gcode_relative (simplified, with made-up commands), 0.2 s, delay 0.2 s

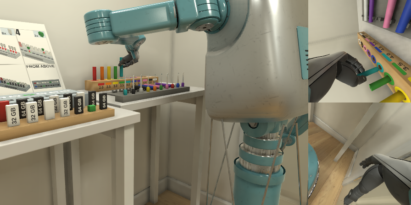R 151 -290 422, 1 0 -100, 100 1 1, 96, tips 15 -12 123, 21 106 124, 4 106 125. L 626 213 916, 78 30 -54, -35 94 2, 10, tips 15 -34 124, 23 -59 125, 6 -60 125. Base. Camera -417 802 962, 78 -59 -19, -60 -80 2

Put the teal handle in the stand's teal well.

T2 G91 G1 X0.3 Y-0.5 Z-10.5 A0.0 B0.0 C0.0 S0.0
